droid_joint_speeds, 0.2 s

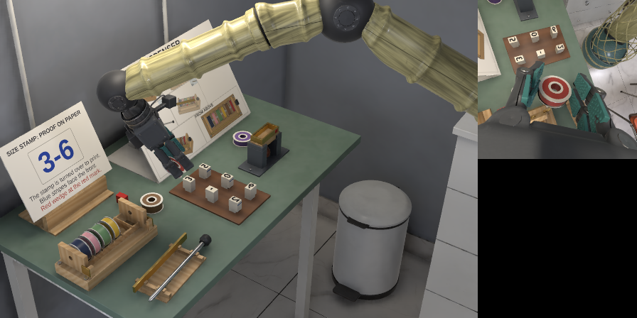R joints 124 11 8 60 -23 -94 -16, 856 -356 197, -47 -16 -87, -32 95 0, 55. Torso joints 562. Camera 754 986 1153, -2 -81 -58, -100 3 0

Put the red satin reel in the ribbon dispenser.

[0.04, 0.07, -0.03, -0.04, 0.32, 0.11, 0.53, 0.60, 0.000]
